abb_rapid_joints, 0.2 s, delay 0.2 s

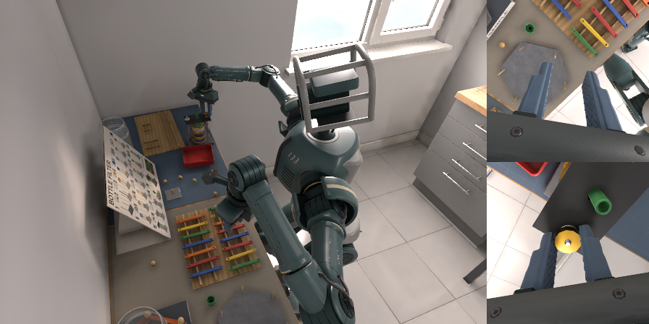R joints 97 75 -86 92 -88 100 -47, 438 -454 169, 1 0 -100, 90 -44 0, 25. L joints 136 73 -90 121 -55 110 16, 303 287 340, 13 -11 -98, -65 -76 0, 32. Torso joints 334. Base. Camera 296 734 979, -2 -72 -69, -100 2 2
T_ROB_R: MoveAbsJ [96.9,74.9,-86.2,91.9,-87.9,100.1,-46.9], vmax, fine, tool0;
T_ROB_R: g_MoveTo 24.8;
T_ROB_L: MoveAbsJ [136.3,72.8,-90.0,120.6,-55.3,109.5,16.5], vmax, fine, tool0;
T_ROB_L: g_MoveTo 32.4;
Set_torso [333.7];
Set_base [0.0,0.0,0.0];

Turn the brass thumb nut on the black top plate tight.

T_ROB_R: MoveAbsJ [96.6,74.8,-86.3,92.0,-88.2,99.9,5.6], vmax, fine, tool0;
T_ROB_R: g_MoveTo 0.5;
Set_base [0.0,0.1,0.0];
